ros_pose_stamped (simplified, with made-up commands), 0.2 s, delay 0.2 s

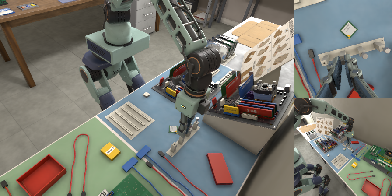R 594 -193 79, 1 0 -100, 0 100 0, 10. Base. Camera 771 -612 630, -47 55 -69, 73 68 5
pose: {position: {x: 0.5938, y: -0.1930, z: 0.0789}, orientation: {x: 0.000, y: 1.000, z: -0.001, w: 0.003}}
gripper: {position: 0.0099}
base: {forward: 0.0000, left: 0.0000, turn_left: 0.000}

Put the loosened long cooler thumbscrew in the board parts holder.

pose: {position: {x: 0.5939, y: -0.1930, z: 0.0791}, orientation: {x: -0.001, y: 1.000, z: 0.000, w: 0.004}}
gripper: {position: 0.0253}
base: {forward: 0.0000, left: 0.0002, turn_left: 0.000}
